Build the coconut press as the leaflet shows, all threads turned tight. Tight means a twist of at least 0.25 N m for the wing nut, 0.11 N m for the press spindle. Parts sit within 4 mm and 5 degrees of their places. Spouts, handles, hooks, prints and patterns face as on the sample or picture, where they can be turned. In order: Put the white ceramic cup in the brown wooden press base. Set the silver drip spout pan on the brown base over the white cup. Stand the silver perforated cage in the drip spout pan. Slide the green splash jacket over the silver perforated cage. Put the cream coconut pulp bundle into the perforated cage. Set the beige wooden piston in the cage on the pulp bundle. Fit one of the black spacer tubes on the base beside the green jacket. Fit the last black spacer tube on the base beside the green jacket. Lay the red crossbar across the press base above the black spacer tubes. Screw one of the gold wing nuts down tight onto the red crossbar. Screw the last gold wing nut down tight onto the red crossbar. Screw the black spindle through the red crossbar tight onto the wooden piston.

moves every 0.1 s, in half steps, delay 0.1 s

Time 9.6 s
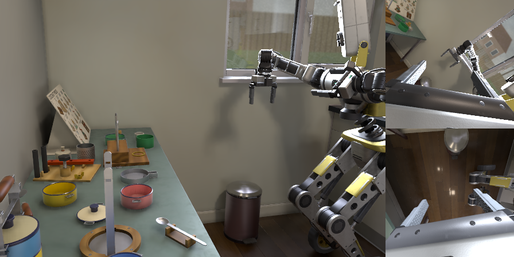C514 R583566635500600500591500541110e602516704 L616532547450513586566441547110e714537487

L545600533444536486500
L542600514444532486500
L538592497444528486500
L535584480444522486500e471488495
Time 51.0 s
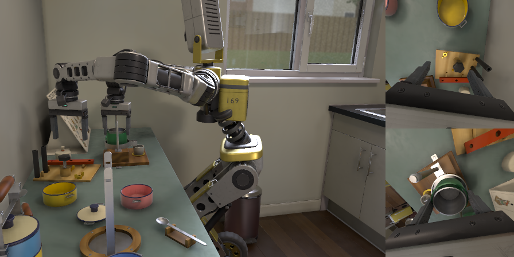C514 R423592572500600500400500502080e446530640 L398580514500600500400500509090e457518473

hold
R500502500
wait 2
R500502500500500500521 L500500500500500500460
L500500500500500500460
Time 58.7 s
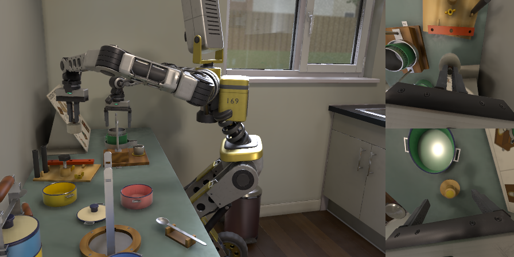C514 R408602648500600500400500505101e466537689 L384577567500600500400500507012e433515517

L585462510500526500500
L593468512500526500500
L596474513501526497500
L594482514501526497500
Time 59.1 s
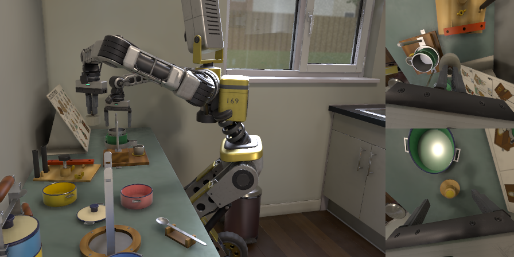C514 R408602648500600500400500505101e466537689 L403569569499600500403499526012e438507508

L586490512499524498500
L570502510500520500500
L553514509502516499500
L532522506501512497500
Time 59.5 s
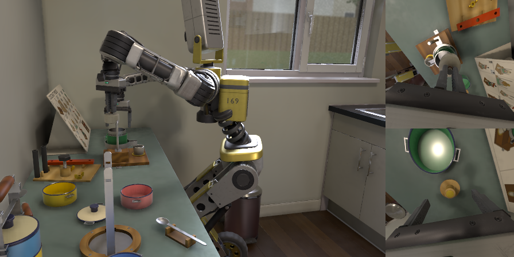C514 R408602648500600500400500505101e466537689 L420568572499600500409499542012e441504503

L515524502499508498500
L506518501
L500510500
hold
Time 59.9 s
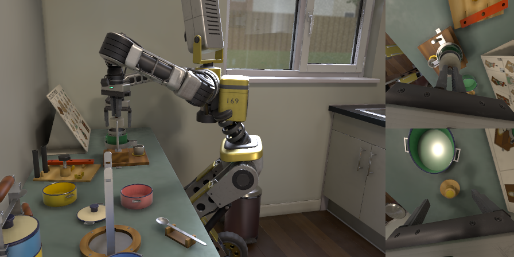C514 R408602648500600500400500505101e466537689 L423572572500600500411500546012e441505503

L500500500
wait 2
L500508500
L500516500e498500501
L500524500e497504502
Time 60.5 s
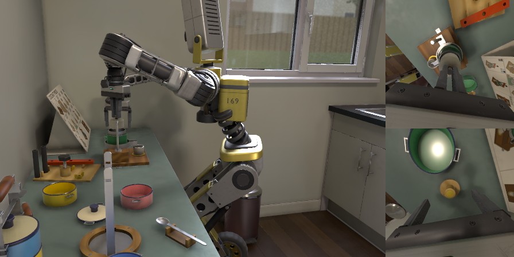C514 R408602648500600500400500505101e466537689 L423574572500600499411500546012e440506503

L500530500e496508500
L500548500
L500558500
L500554500
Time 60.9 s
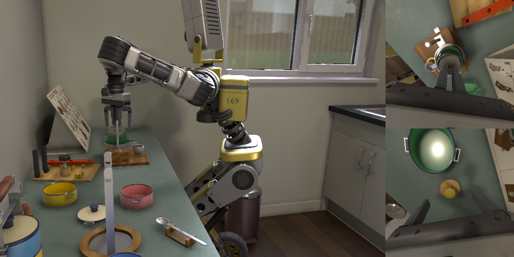C514 R408602648500600500400500505101e466537689 L423583572500600499411500546012e439508504

L500540500
L502524499
L500510500
hold
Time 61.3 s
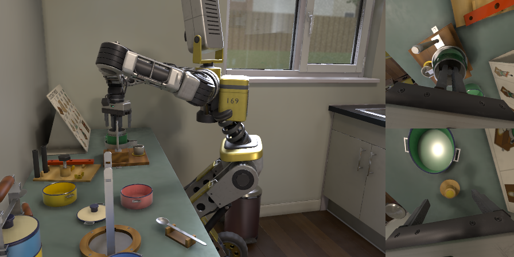C514 R408602648500600500400500505101e466537689 L423590572500600500411500546012e437512505

hold
L500502500500502500524
hold
hold
hold
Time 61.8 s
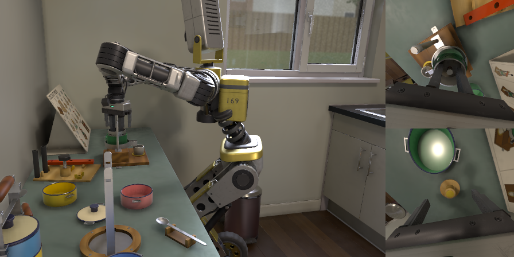C514 R408602648500600500400500505101e466537689 L423591572500600500412500547032e437512505

L500498500
L500486500
L500470500
L499448498
L498434494500498500500
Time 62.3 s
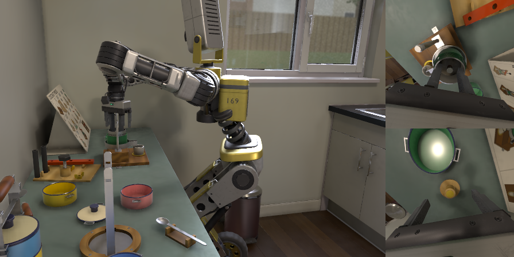C514 R408602648500600500400500505101e466537689 L423588572500600500412500547036e438511505

L494432487
L491440478
L487450468
L482458460
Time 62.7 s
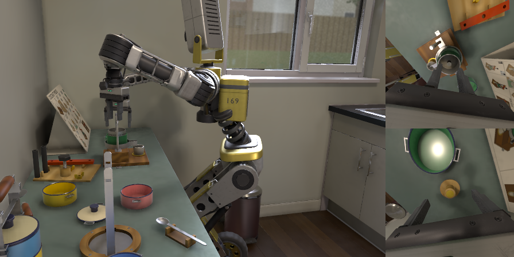C514 R408602648500600500400500505101e466537689 L422574569500600500411500546036e441506501

L478466450500498500500
L474476441
L471488431e524506456
L466496424
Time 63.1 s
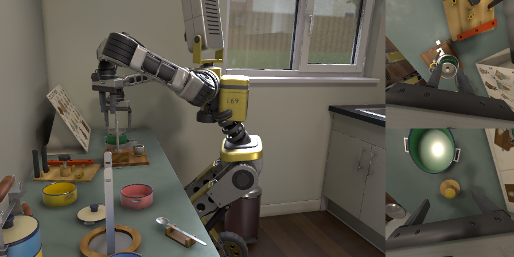C514 R408602648500600500400500505101e466537689 L417566558500600500411500546036e446506492

L463502415
L460506407500498500500
L460512402
L461516404
